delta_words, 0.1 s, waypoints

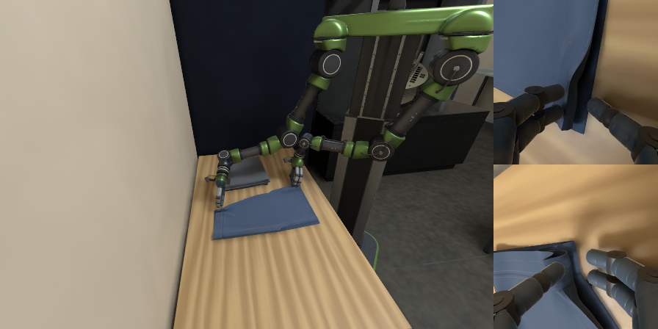R -171 729 855, -15 86 -49, -1 49 87, 21, tips 0 -20 145, 12 19 146, -12 19 146. L 230 727 1007, -19 79 -58, -26 53 81, 23, tips 0 20 145, 12 -19 147, -12 -19 147. Base. Camera 761, -2 51 86, 100 4 0

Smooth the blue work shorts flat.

R left 1 away 11 tipaway 4 open 1t500500500i500500500m500500500 L left 1 away 12 tipaway 5 open 1t500500500i500499500m500499499 B500500500
